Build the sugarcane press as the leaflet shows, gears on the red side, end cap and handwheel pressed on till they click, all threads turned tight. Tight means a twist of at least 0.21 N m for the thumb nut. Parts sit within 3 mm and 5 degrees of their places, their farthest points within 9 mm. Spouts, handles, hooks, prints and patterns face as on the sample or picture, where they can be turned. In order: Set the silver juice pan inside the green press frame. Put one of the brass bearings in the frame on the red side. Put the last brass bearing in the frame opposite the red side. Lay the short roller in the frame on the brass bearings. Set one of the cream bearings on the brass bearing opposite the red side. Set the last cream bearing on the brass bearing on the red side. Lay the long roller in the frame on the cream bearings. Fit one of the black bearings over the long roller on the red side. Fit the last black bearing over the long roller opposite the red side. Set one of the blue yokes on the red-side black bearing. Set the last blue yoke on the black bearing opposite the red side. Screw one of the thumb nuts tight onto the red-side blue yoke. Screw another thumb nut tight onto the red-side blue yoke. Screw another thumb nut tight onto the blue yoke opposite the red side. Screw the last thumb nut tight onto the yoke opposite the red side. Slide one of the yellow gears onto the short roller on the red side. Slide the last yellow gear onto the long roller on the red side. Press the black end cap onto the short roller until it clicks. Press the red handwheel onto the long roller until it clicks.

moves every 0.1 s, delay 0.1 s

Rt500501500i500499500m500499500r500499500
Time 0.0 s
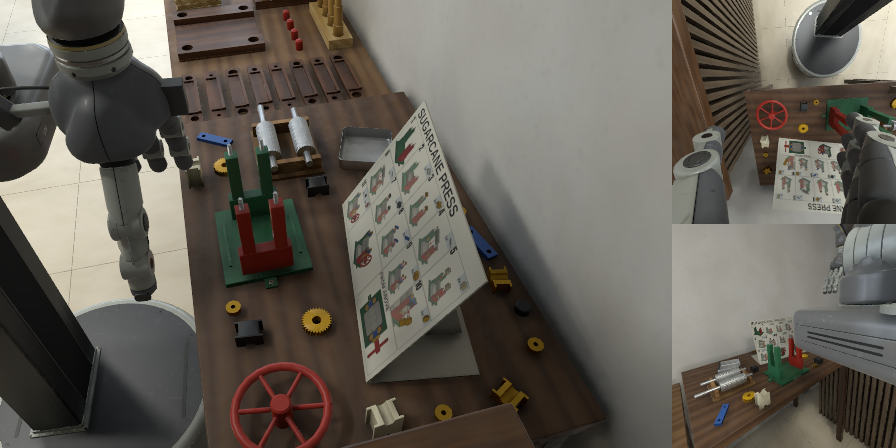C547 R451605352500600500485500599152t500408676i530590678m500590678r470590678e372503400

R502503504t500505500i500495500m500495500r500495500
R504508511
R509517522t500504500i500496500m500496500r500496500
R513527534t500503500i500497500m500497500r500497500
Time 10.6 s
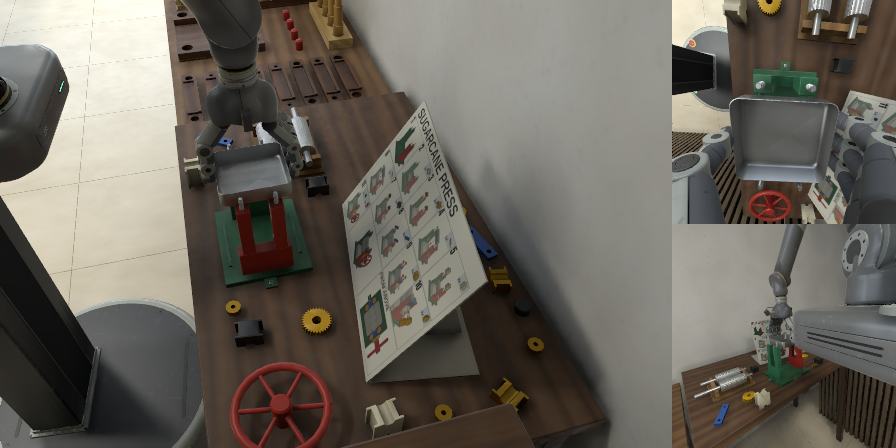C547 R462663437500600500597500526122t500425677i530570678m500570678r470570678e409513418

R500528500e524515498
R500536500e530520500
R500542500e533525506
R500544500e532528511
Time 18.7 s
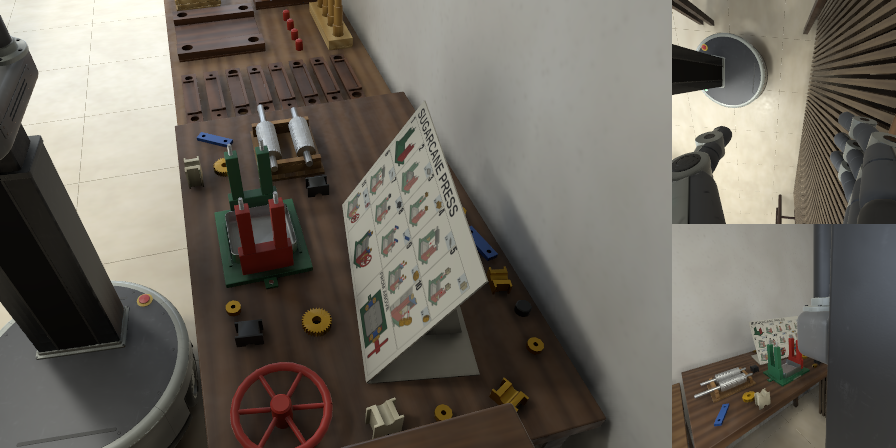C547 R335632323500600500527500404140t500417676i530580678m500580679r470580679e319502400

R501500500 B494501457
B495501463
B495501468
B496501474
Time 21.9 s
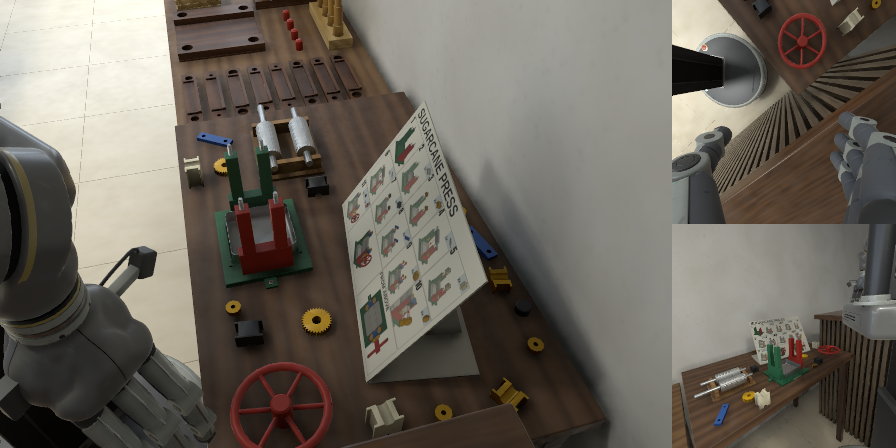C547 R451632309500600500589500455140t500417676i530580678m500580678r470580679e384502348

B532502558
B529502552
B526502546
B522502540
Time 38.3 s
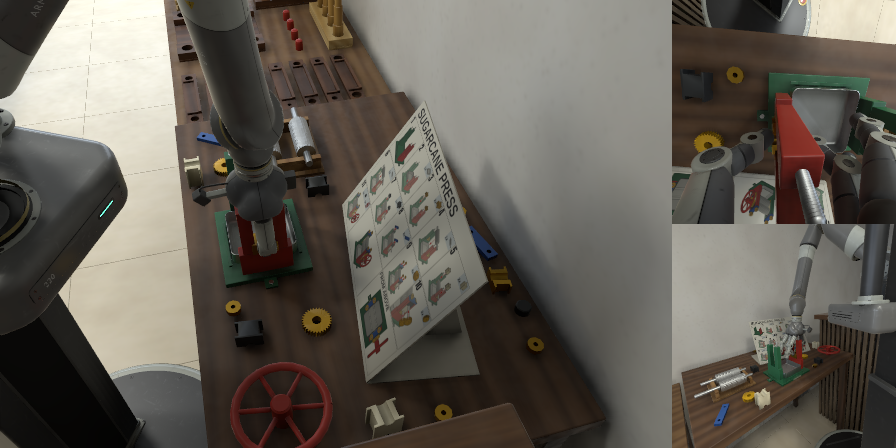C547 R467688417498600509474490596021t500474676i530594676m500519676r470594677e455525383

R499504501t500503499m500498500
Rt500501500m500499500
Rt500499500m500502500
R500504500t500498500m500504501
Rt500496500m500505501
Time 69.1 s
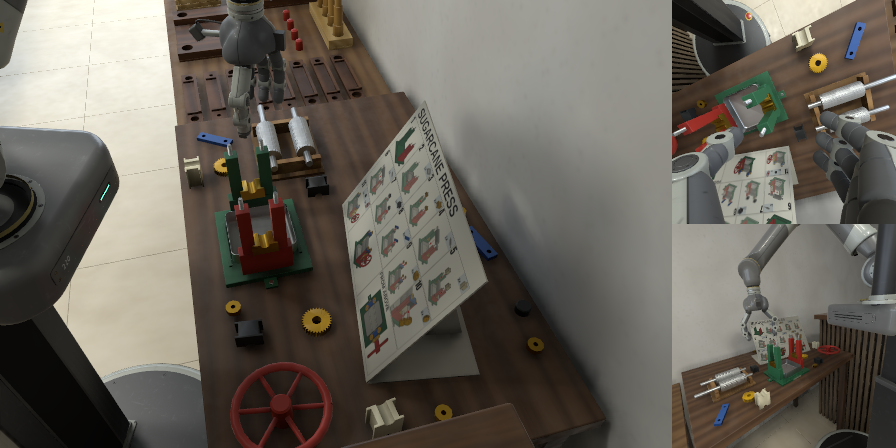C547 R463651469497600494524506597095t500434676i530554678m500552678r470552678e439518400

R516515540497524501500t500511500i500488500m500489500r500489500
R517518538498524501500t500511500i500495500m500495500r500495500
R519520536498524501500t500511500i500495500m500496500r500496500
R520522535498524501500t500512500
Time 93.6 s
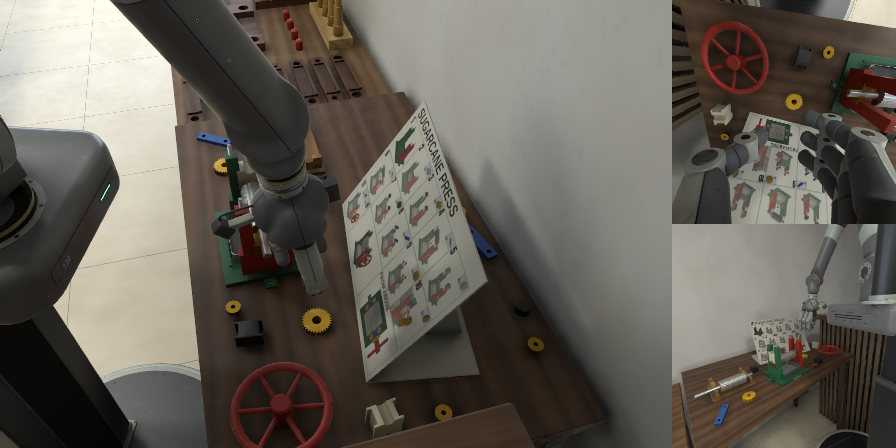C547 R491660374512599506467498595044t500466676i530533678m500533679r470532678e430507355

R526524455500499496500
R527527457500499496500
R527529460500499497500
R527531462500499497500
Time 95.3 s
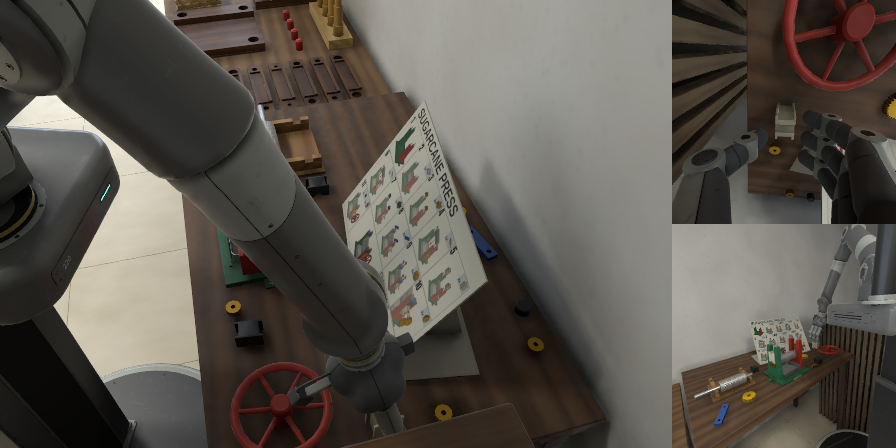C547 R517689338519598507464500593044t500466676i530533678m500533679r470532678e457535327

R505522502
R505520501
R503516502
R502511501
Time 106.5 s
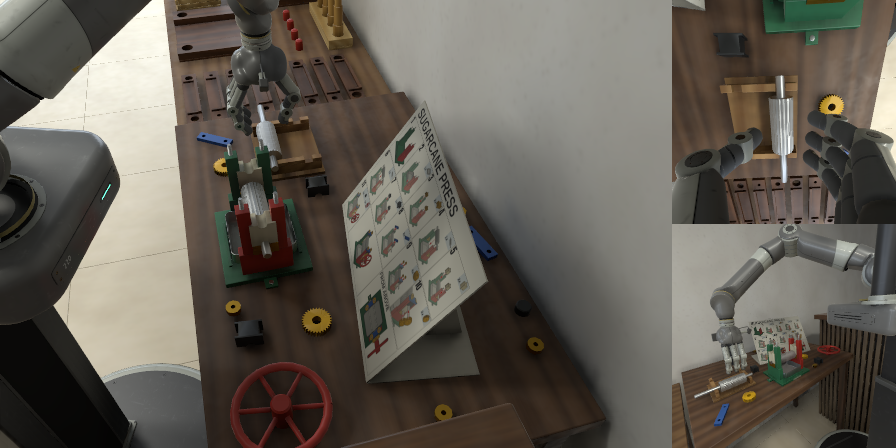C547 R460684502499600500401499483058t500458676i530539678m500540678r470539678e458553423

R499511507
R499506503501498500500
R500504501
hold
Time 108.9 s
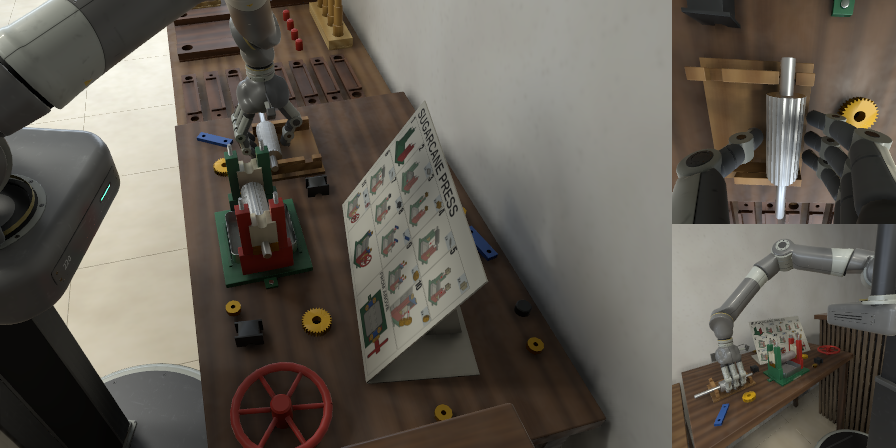C547 R460702506500600500403500477053t500461676i530537678m500537678r470537678e459568431

Rt500505500i500495500m500494500r500495500
Rt500505500i500495500m500494500r500495500
Rt500505500i500495500m500494500r500495500
Rt500499500i500499500m500500499r500499500
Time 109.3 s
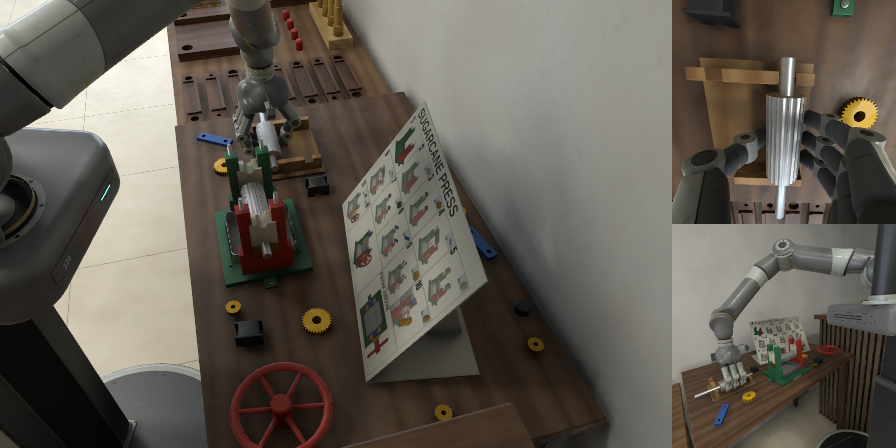C547 R460702506500600500403500477042t500466676i530531678m500531679r470531678e459568431

Rt500511497i500495499m500494498r500495499
Rt500522493i500489497m500488496r500490497
Rt500531488i500484495m500483495r500485495
R500497500t500528489m500483495
R500493500500502500500t500528489i500483495m500482495r500484496
R500487499500505500500
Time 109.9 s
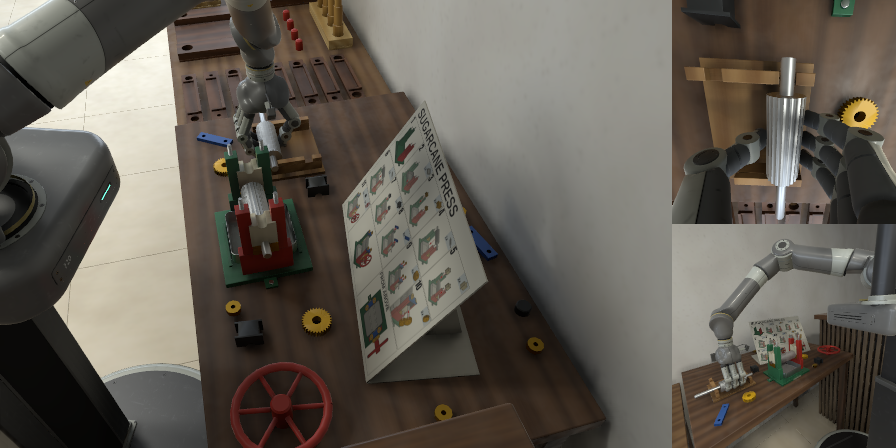C547 R460702506500600500403500477038t500468675i530530678m500530678r470530678e459568431

R500480499500509500500
R500474499500512500500
R500467499501515500500
R500462497501520500500
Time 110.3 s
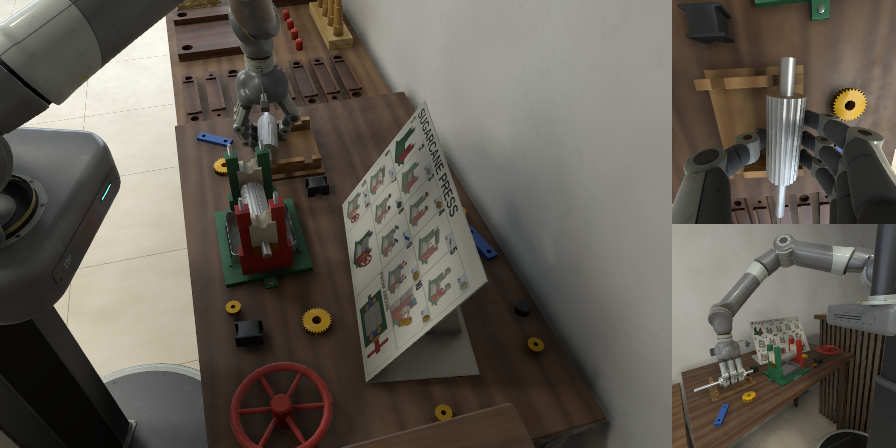C547 R460696505500600500400500492038t500468675i530529678m500529678r470530678e458564430

R499461493500524500500
R499463490500525500500
R500465490500525500500
R501466488500525500500
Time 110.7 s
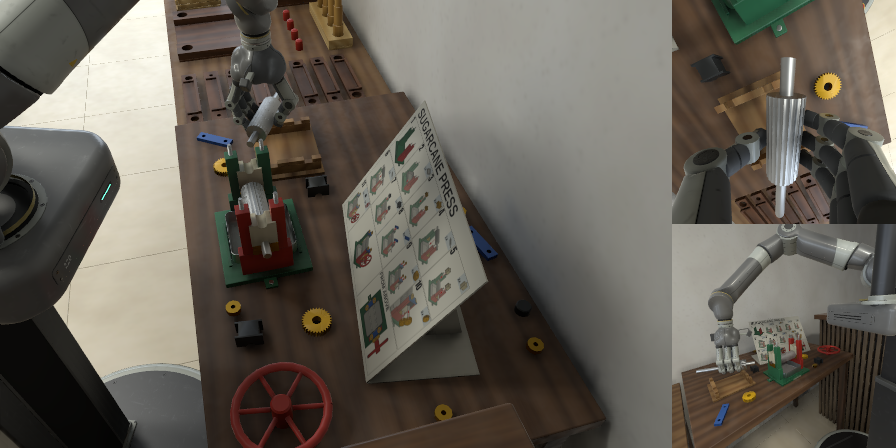C547 R460682502500600500404500528038t500468675i530529678m500529678r470530678e455552426

R500468486500525500500
R500470483500525500500
R500472482500525500500
R501474481500525500500
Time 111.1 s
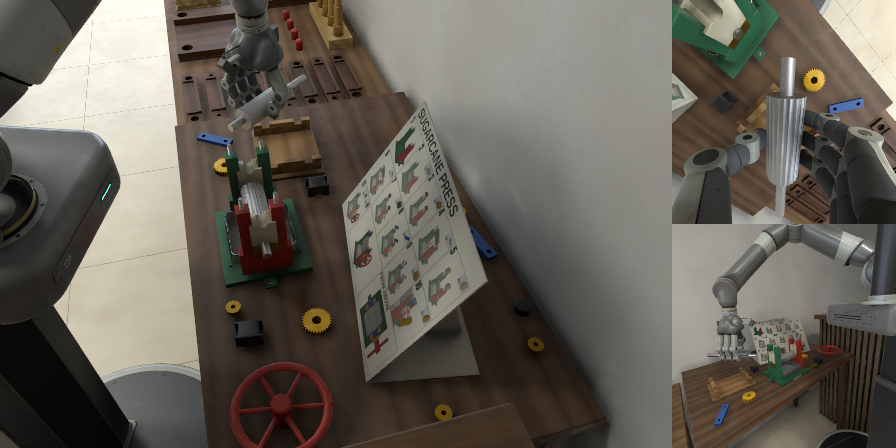C547 R460670496500600500422500562038t500468675i530529678m500529678r470530678e451540420

R501475480500525500500
R501476478499525500500
R501478477499525500500
R502479477500525500500
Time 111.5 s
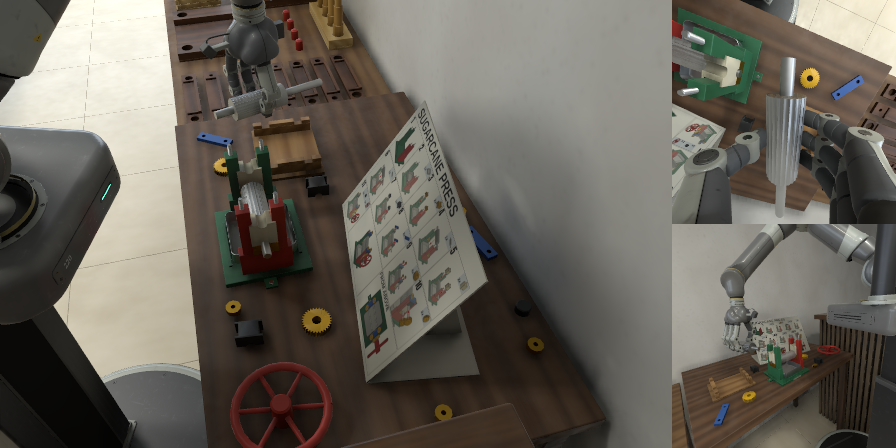C547 R461661487500600500451500587038t500468675i530529678m500529678r470530678e446530413

R502480477500525500500
R502481476500525500500
R503482475500526500500
R503482475500526500500
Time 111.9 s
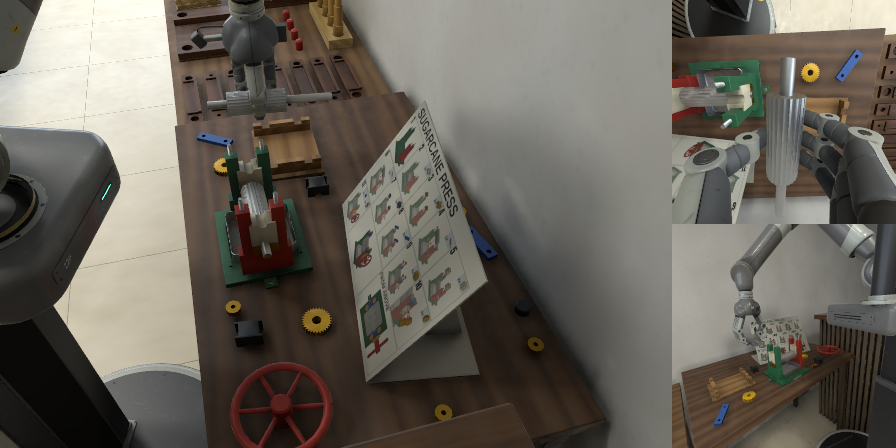C547 R462655477500600500488500599038t500468675i530529678m500529678r470530678e441522406

R503483475499525500500
R503484474499525500500
R504485474500525500500
R504486472500525500500
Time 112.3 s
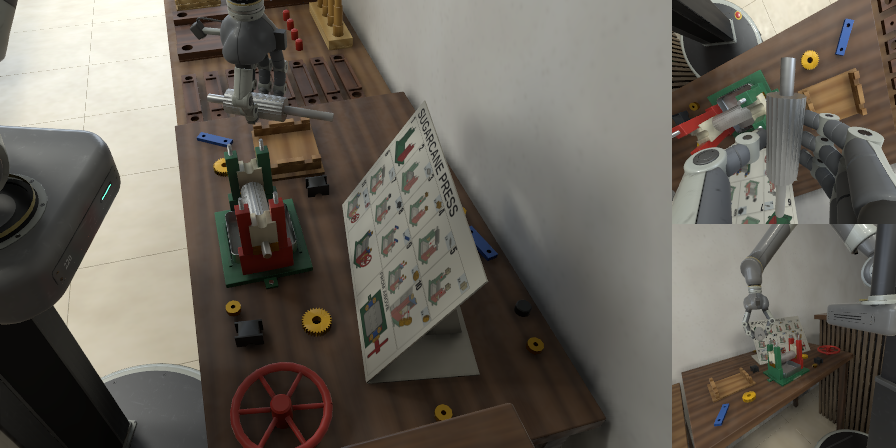C547 R463650466500600500528500596038t500468675i530529678m500529678r470530678e435515399

R503487471500525500500
R502489470499525500500
R501491470499525500500
R500495469499525500500
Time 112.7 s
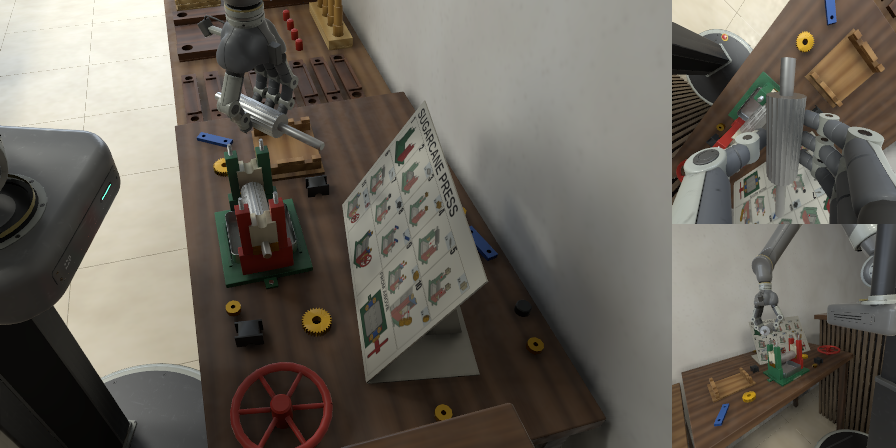C547 R465647455499600500558500581038t500468675i530529678m500529678r470530678e429510392

R499498469500525500500i500484495r500483494
R497504469499525499500
R496509471499524499500
R496513479500520500500
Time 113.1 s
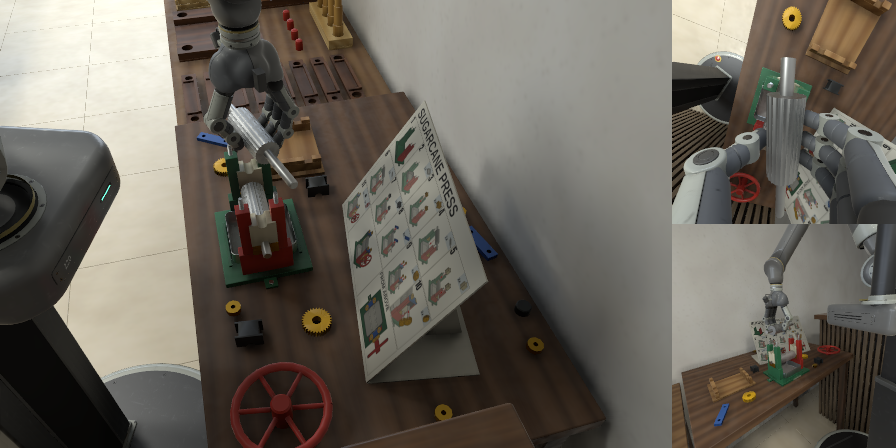C547 R464649440500600500587500549038t500468675i530529678m500529678r470530678e424507388

R497514487500516500500
R498511493499511500500
R498506497499507500500
R499500499t500529489r500485495
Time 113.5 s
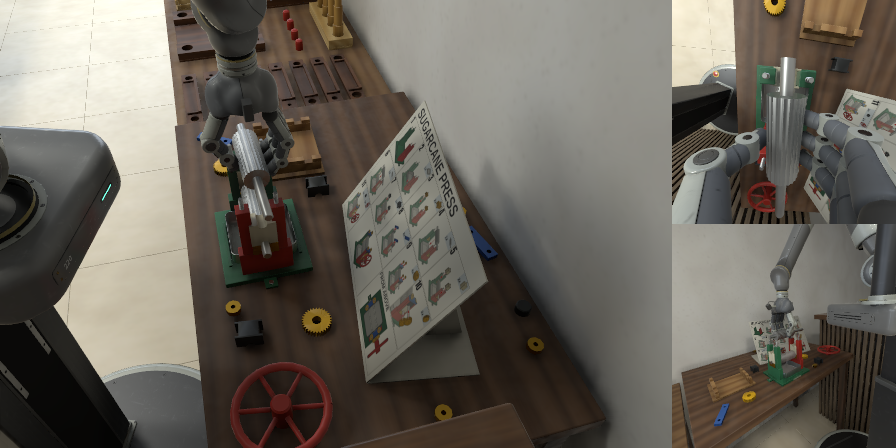C547 R463657435500600500596500529038t500468675i530529678m500529678r470530678e425508389

R500497499500501500500
hold
R500495500
R499495500
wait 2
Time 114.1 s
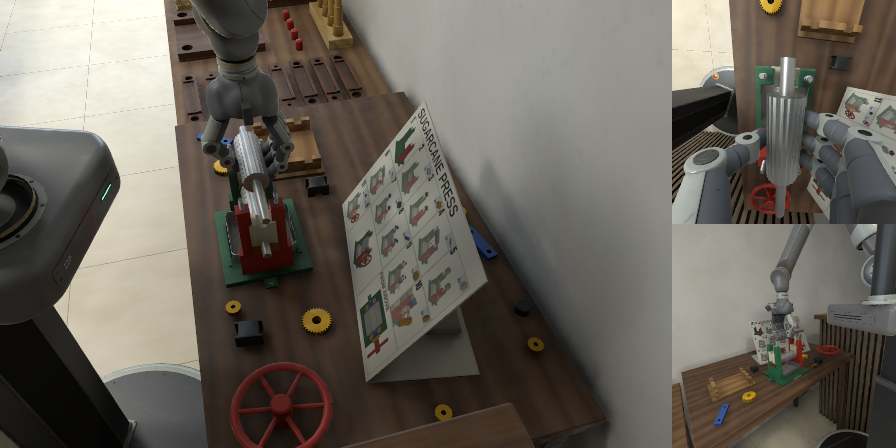C547 R463658435500600500596500526038t500468675i530529678m500529678r470530678e426508390

hold
hold
R499494500
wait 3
R499503499499501499500
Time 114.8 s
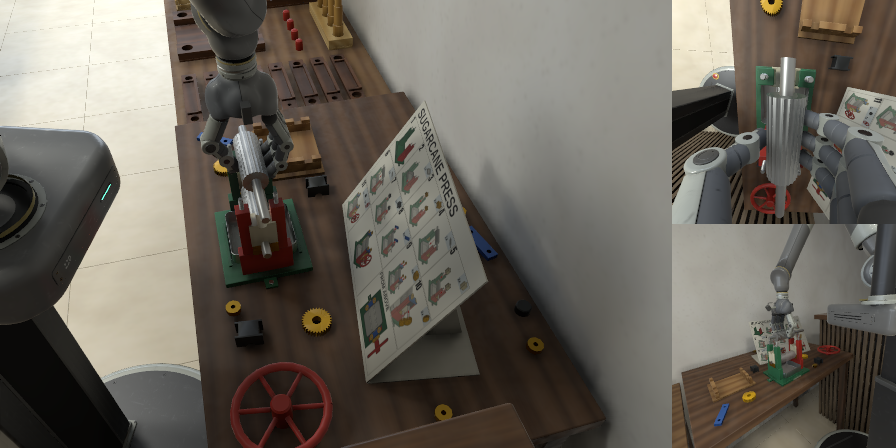C547 R463657435500600500596500527038t500468675i530529678m500529678r470530678e426508390

R499511499
R498516499499501500500
R499515499
R499510499
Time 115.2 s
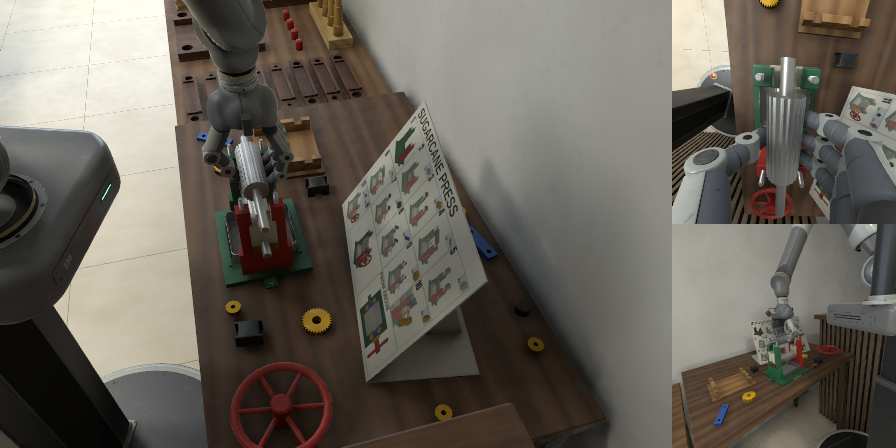C547 R462664435500600499597500525038t500468675i530529678m500529678r470530678e429511394

R499504500
R500501500
R500499499
hold
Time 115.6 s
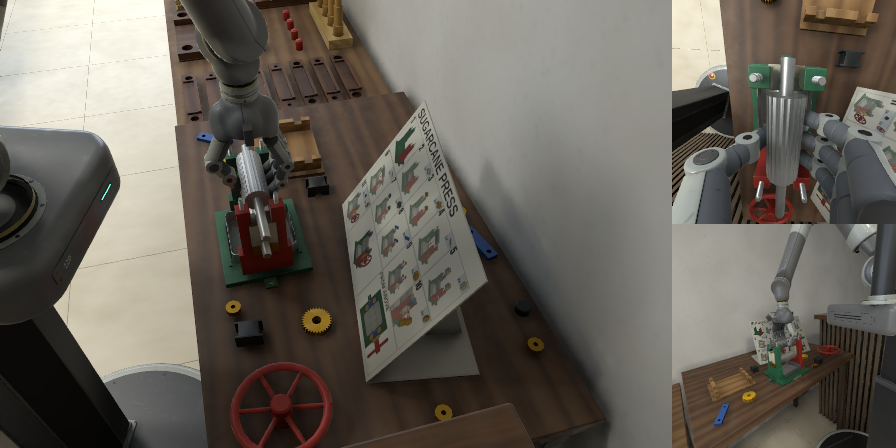C547 R462668435500600499597500525038t500468675i530529678m500529678r470530678e433513397

hold
hold
R499503500
R499510500
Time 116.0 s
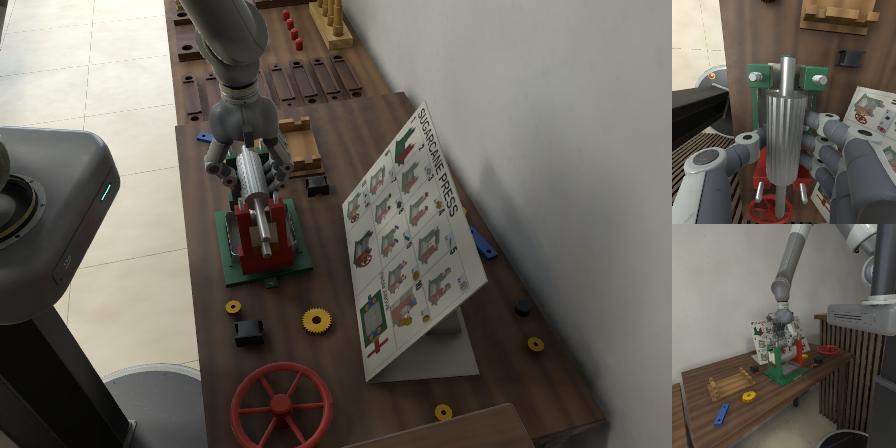C547 R463669435500600499597500525038t500468675i530529678m500529678r470530678e433513397

R499509500
R500503500500499500500
R499500499
R499498500
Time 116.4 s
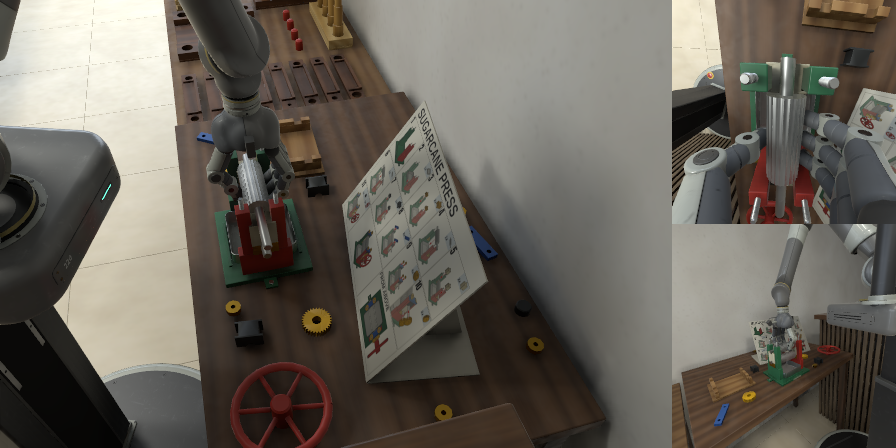C547 R462674435500600499597501526038t500468675i530529678m500529678r470530678e436516400

R500497500
hold
hold
hold
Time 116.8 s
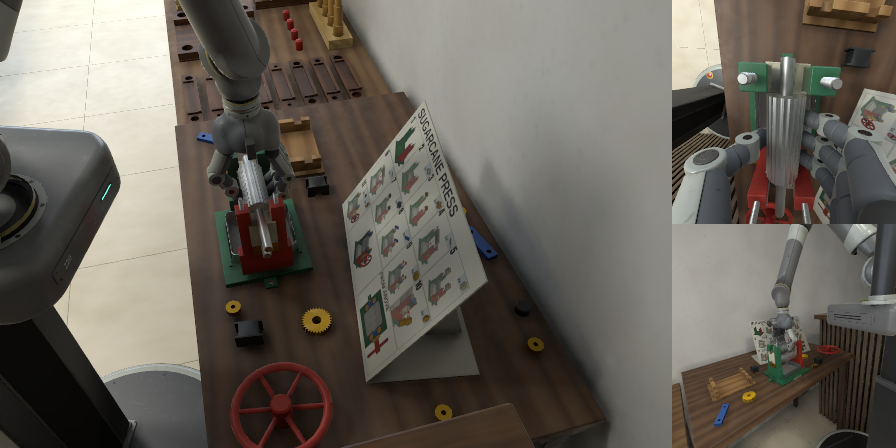C547 R462675435500600499597500526038t500468675i530529678m500529678r470530678e437517401

R499500500t500515496i500492498m500491498r500492498
Rt500501500i500499500m500499500r500499500
Rt500498500i500502500m500502500r500502500
Rt500498500i500503500m500503500r500503500
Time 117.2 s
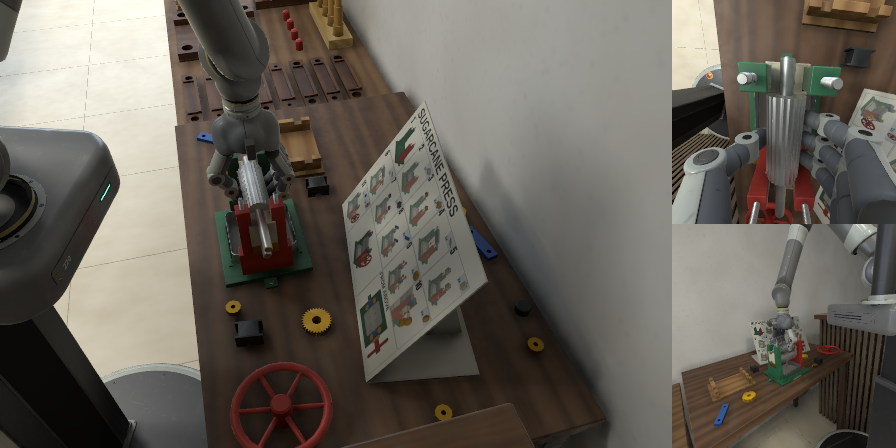C547 R462675435500600499597500526040t500467676i530530678m500530679r470531678e437517401

Rt500497500i500504500m500504500r500504500
Rt500495500i500506500m500506500r500505500
R500496499t500495500i500504500
R500491499t500497500
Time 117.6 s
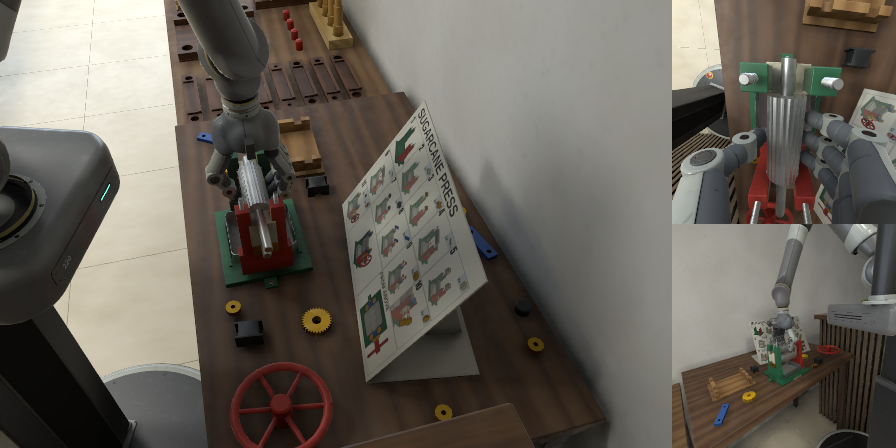C547 R462675435500600499597500526049t500463676i530536678m500536679r470535678e437517401

R500485499m500501499
R500479499500501500500
R500471498500506500500
R500464496500512500500
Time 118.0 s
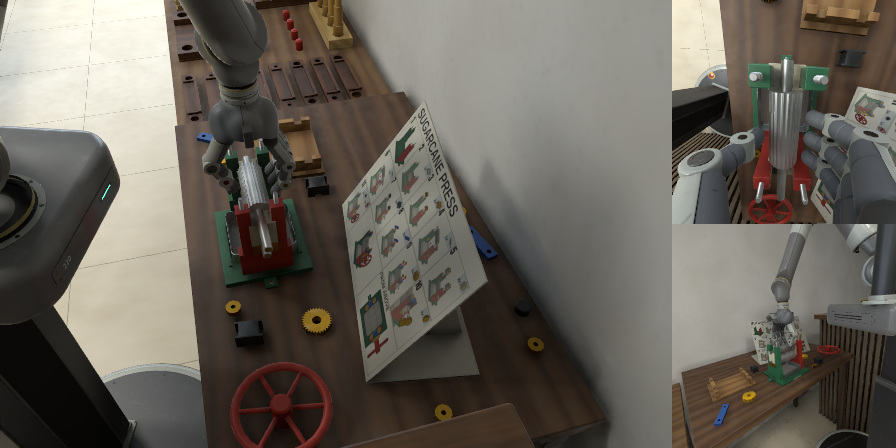C547 R462667435500600499597500525053t500461676i530537678m500537678r470537678e433513397

R501456490500517500500
R503454482500521500500
R506466469500523501500
R508483458500524501500
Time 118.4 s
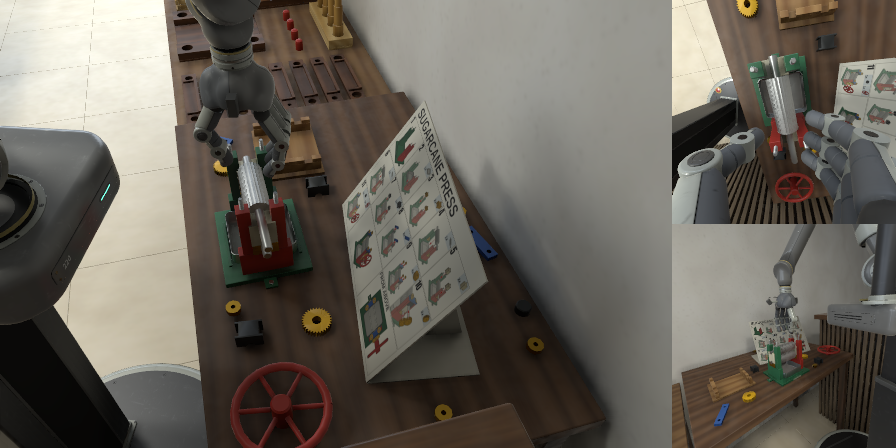C547 R463649429501600500600499497053t500461676i530537678m500537678r470537678e419505386

R510501454500525501500
R511512454499524500500
R512517455499524500500
R513517456500524500500
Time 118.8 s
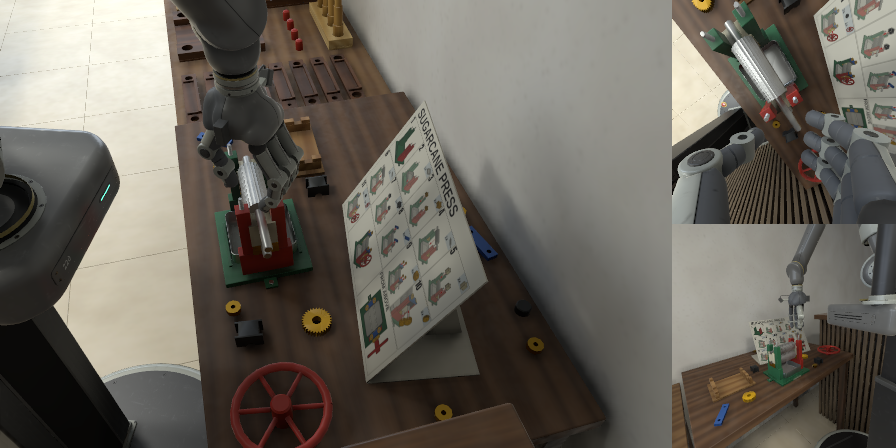C547 R467650409500600500592500461053t500461676i530537678m500537678r470537678e415502379

R514517456500524500500
R513518457499524500500
R509524461499524499500
R503531466499523499500
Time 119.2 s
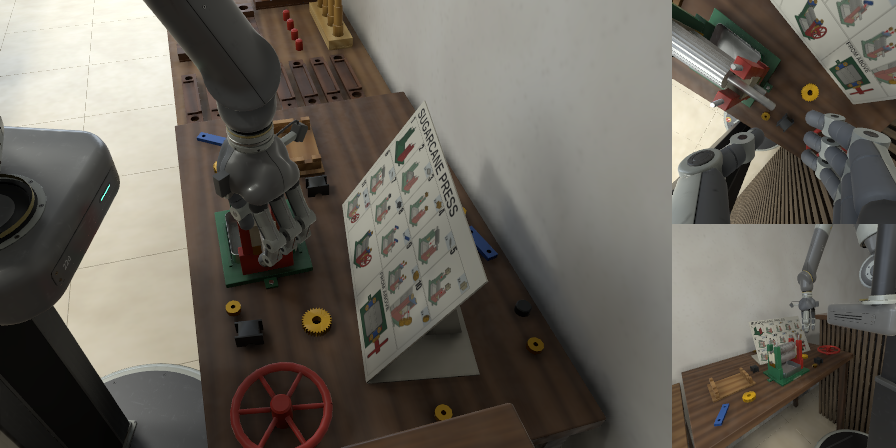C547 R472657392499600500575501433053t500461676i530537678m500537678r470537678e423504377

R495539474500523499500
R488545483500524499500
R484548490499524499500
R481548495499522499500
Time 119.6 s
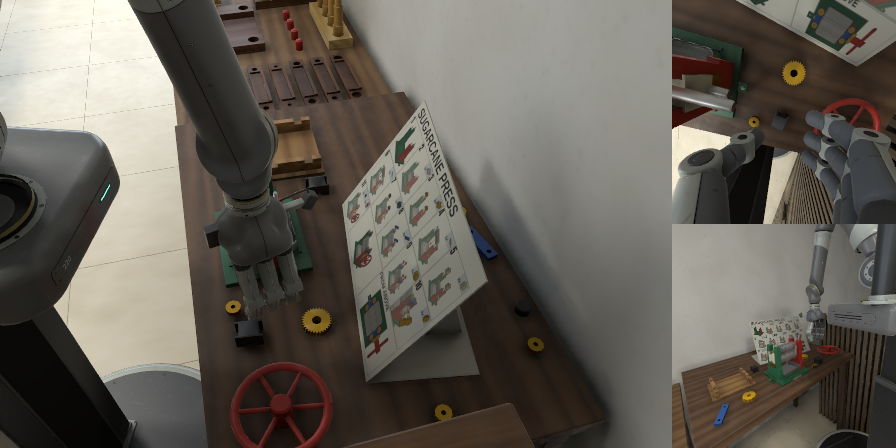C547 R470676380499600500542501409053t500461676i530537678m500537678r470537678e439511377

R483541497500518499500
R487532499500513500500
R491521500500509500500
R495513501500505499500
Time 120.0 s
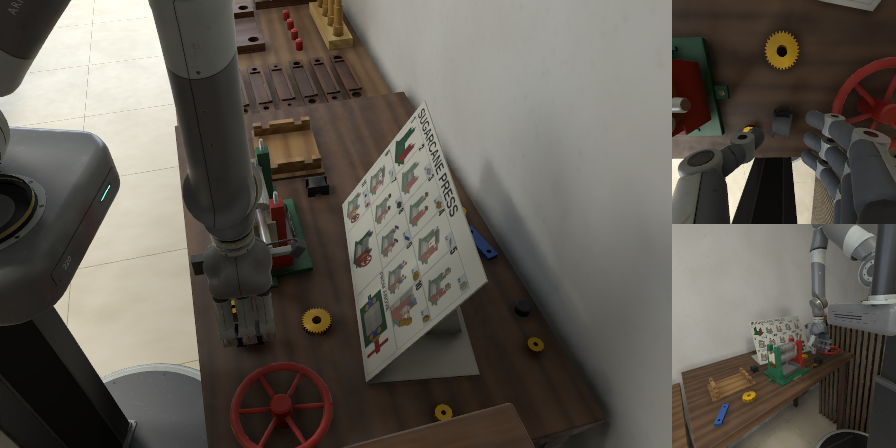C547 R464693378499600500518500402053t500461676i530537678m500537678r470537678e457524377

R498507501500502499500
R499503500
hold
R500500500
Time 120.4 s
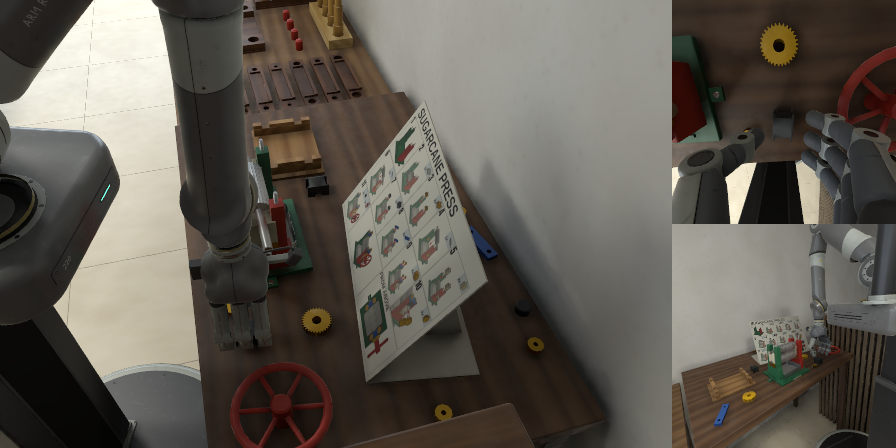C547 R463696379500600500514500401053t500461676i530537678m500537678r470537678e461528376

hold
hold
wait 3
R500500501
R500500501500501500500
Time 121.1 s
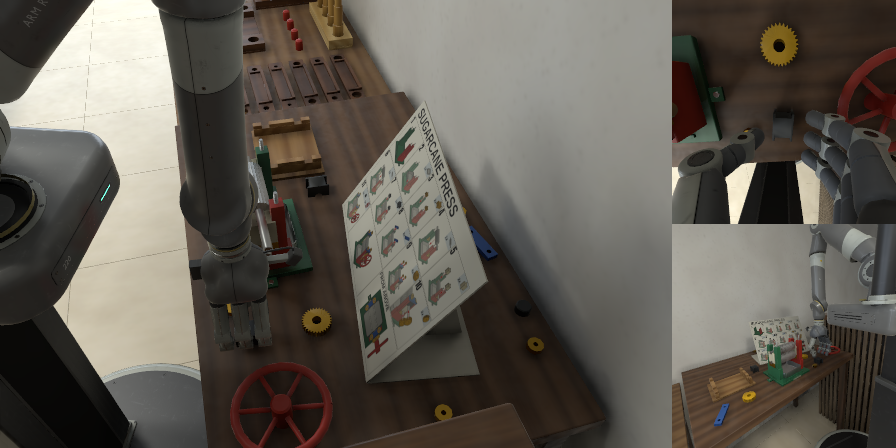C547 R463696379500600500515500401053t500461676i530537678m500537678r470537678e461528376

hold
hold
R500506500501500500500t500504500i500496499m500495500r500496499
R500512500
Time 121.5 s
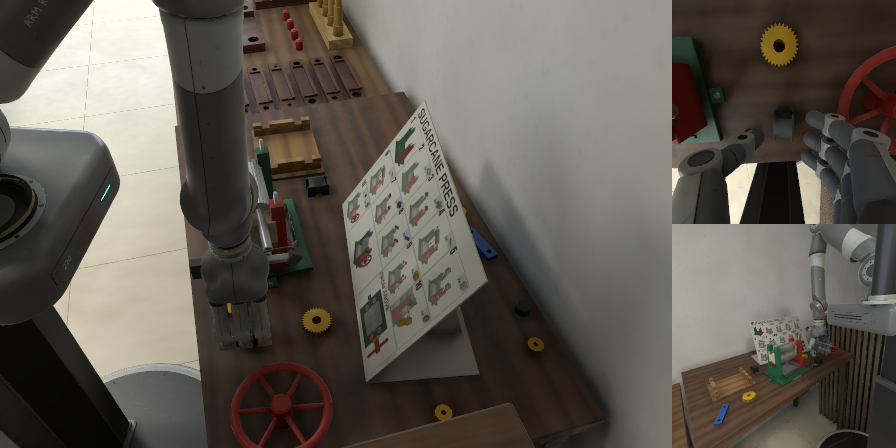C547 R463696379500600500514500401053t500461676i530537678m500537678r470537678e461528376

R500515500t500501500i500499500m500501500r500499500
R500514500t500506499i500497500m500498500r500497500
R500510500t500501500i500499500r500499500
R500506500t500505499i500498500m500496500r500497500
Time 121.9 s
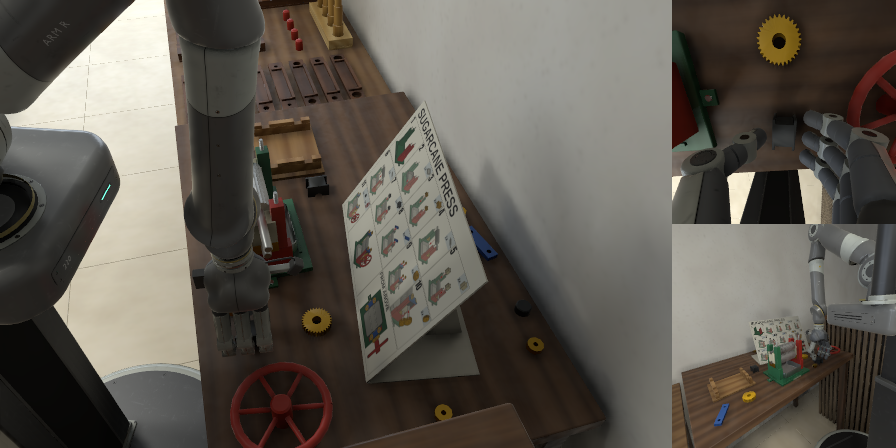C547 R463703379500600500514500401046t500465675i530533678m500534678r470534678e467534374

R500504500t500499500m500499500r500499500
R500503500
hold
hold
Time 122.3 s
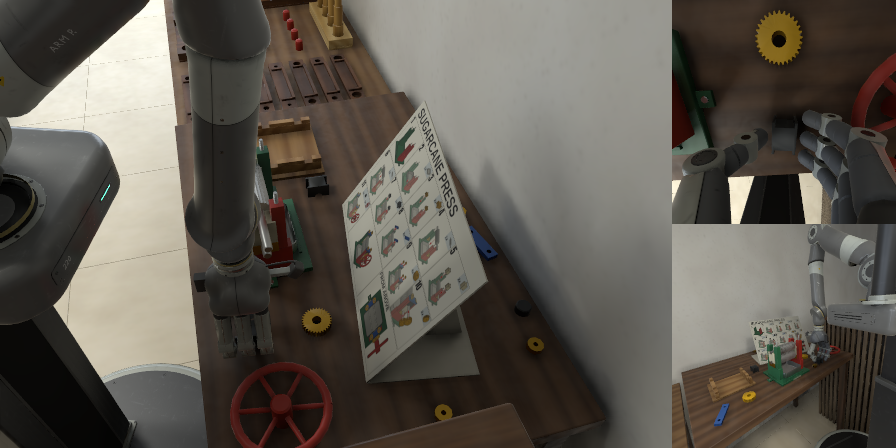C547 R463704379500600500514500401043t500466675i530532678m500532678r470532678e469536374

hold
Rt500507500i500496500m500496500r500495500
Rt500509500
Rt500504500i500496500m500496500
Rt500504500i500496500m500496500r500495500
Rt500503500i500496500m500496500r500496500
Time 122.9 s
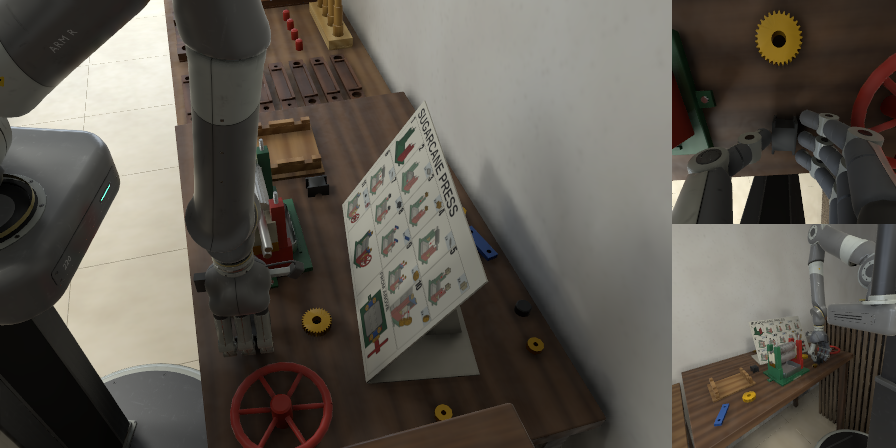C547 R463704379500600500514500401035t500471675i530529678m500529678r470528678e469536374

Ri500496500m500496500r500496500
Rt500503500i500499500m500499500r500498500
Rt500513495i500494498m500493498r500494498
Rt500522491i500490496m500489496r500489496
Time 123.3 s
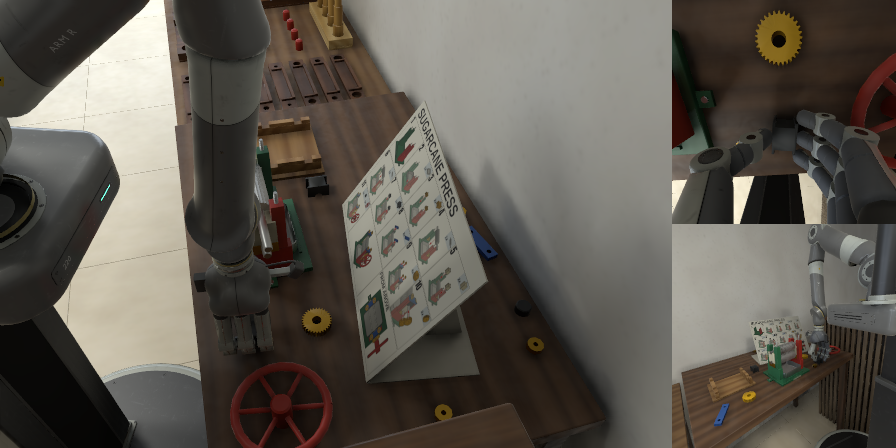C547 R463704379500600500514500401030t500473676i530525678m500527678r470525678e469536374

Rt500519492i500491497r500490496
R500499500t500517494m500488497r500490497
R500496499m500489497
R504486495
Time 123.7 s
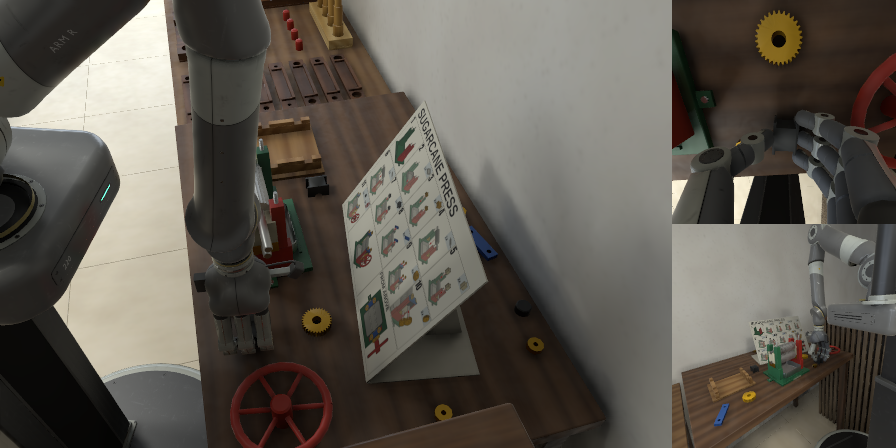C547 R463704379500600501514500401027t500476674i530523677m500526678r470524677e469536374

R510471490t500516495i500493499
R515458489
R516450493
R512448503t500514495i500494498m500490497r500491498
